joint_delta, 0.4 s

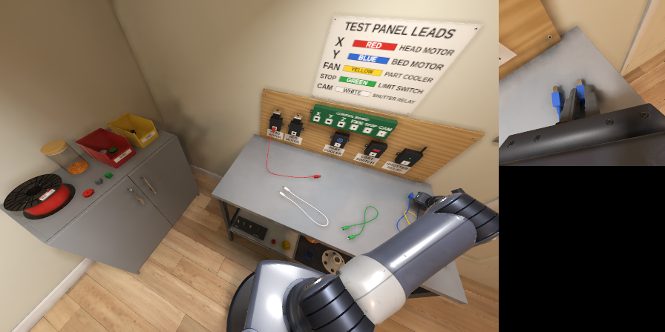R joints 48 79 40 37 23 -49, 616 -544 816, 61 -33 -72, -48 -88 -1, 12. Torso joints 514. Base. Camera 17 171 1537, 64 16 -75, 25 -97 0

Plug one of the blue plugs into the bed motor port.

R505448523495539512488 B500500500
